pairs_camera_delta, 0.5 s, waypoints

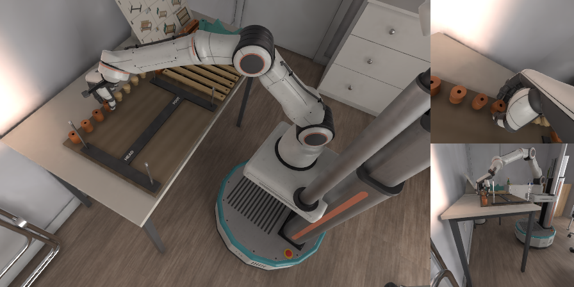R -432 -166 1000, -8 53 84, -73 -60 31, 37, tips 21 38 176, 33 95 178, 9 96 178, -14 57 94, -30 56 85. Base. Camera 1617, 8 -53 -84

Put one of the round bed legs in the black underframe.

position x=+0 y=+1 z=+1 rotation rx=+0.1 ry=-0.1 rz=+0.0 grip=-11 thumb thumb_x=+0 thumb_y=+2 thumb_z=+0 index index_x=+0 index_y=-6 index_z=-1 middle middle_x=+0 middle_y=-8 middle_z=+0 ring ring_x=+0 ring_y=+0 ring_z=+0 little little_x=+0 little_y=+0 little_z=-1
